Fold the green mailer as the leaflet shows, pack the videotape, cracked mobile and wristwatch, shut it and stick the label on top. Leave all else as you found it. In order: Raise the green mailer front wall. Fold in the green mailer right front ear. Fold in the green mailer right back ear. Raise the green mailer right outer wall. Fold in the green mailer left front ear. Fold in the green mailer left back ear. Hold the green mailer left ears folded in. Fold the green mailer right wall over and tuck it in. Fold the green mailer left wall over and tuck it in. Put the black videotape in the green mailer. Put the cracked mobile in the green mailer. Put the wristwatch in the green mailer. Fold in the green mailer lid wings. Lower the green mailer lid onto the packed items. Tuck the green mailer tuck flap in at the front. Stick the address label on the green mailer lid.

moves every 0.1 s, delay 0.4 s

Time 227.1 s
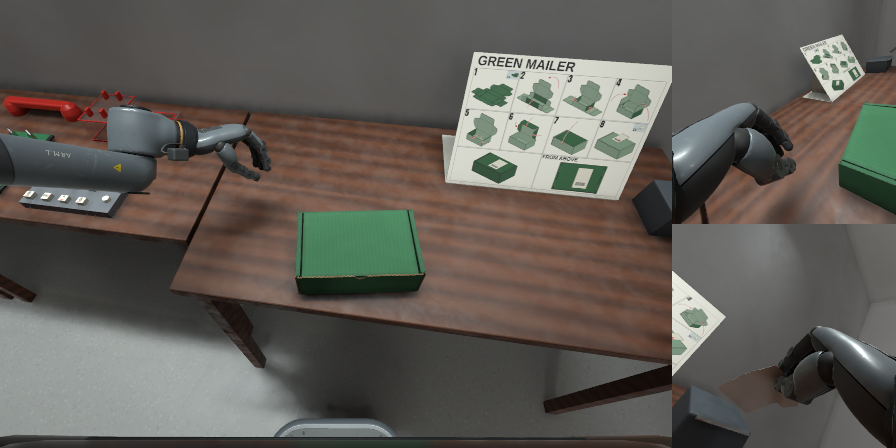C555 R688616339542546578521411541000t517541622i524553625m506554624r487550620e615588223 L461621374546588491444522420011t517467623i525440625m506440624r486439621e392534296 E500554

R448500497502495500500e482508478
R448500497502495500500e482508480
R447500497502495499500
R447500497502495499500
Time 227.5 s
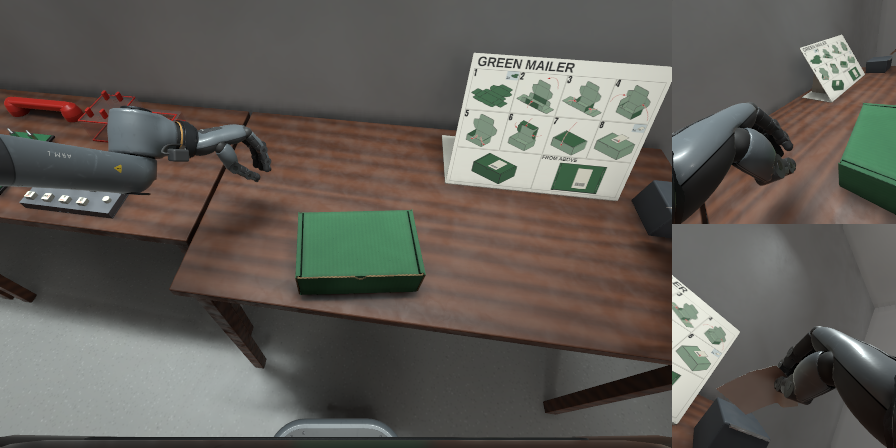C554 R674616338538545581519411541000t517541622i524553625m506554624r487550620e608592214 L461621374546588491444522420011t517467623i525440625m506440624r486439621e392534296 E500554

R447499497501494500500
R448500497501494500500e486501486
R448500497502495500500e488499487
R447501497502495500500e487500489
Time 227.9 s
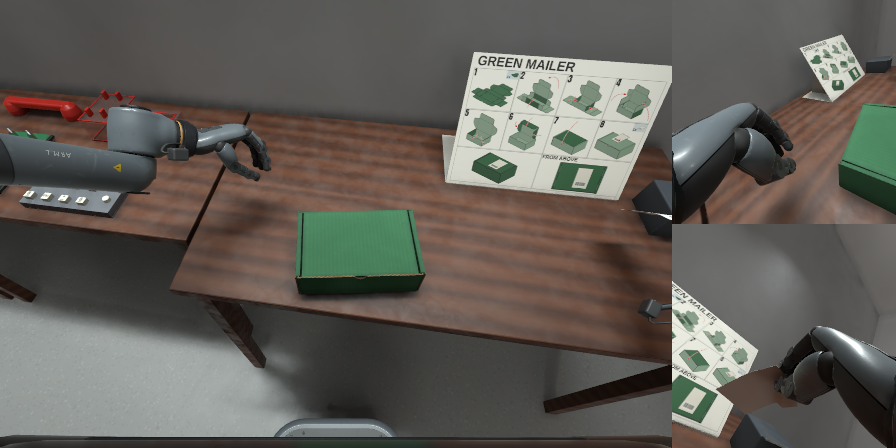C555 R648615336533542584515409540000t517540623i524552624m506553624r487550620e599596205 L461620375546588491444522420011t517467623i525440625m506440624r486439621e392533296 E500554

R447501497501495499500
R448501498501496499500
R448501498501497499500
R447501499501497498500e484505495
